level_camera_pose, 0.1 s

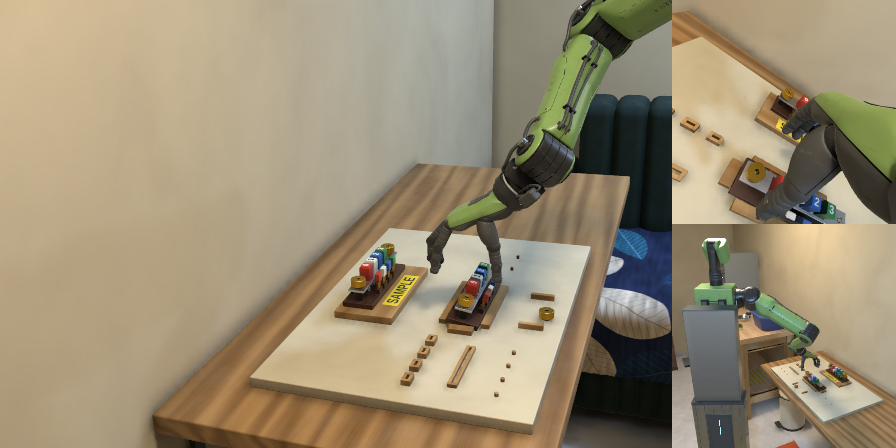R 182 558 1291, -6 100 2, -92 -6 39, 87, tips 15 -5 125, 21 97 126, 4 98 125, -12 98 122. Base. Camera 1491, -2 34 94, 100 5 0
R546639573494600502408494539087t500500500i500500500m500500500r500500500 B500500500

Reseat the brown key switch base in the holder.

R548641579496600500407497538081t500504500i500497500m500496500r500496500
